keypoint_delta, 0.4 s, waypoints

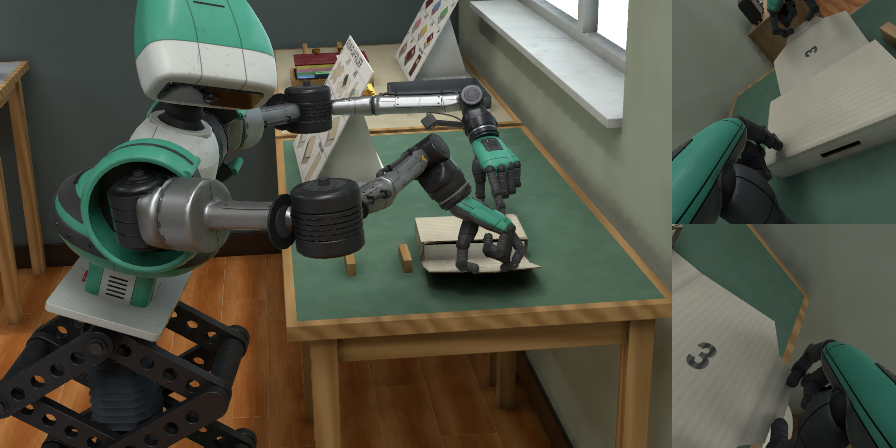R 223 707 1680, -2 98 -22, 100 2 1, 20, tips 15 23 108, 17 72 107, 6 45 63, -10 41 56, -22 41 51. L 274 718 2039, 5 99 -17, -26 17 95, 67, tips 15 12 123, 16 -98 126, 6 -44 74, -10 -40 66, -22 -39 60. Base. Camera 760, -1 34 94, 100 4 0

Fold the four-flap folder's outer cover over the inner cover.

R499444549517490465487489465t503523489i504479489m500500500r500502499l500501499 L500503499500499498497503506t500500500i501503501m500500500r500500500l500500499 B500500500
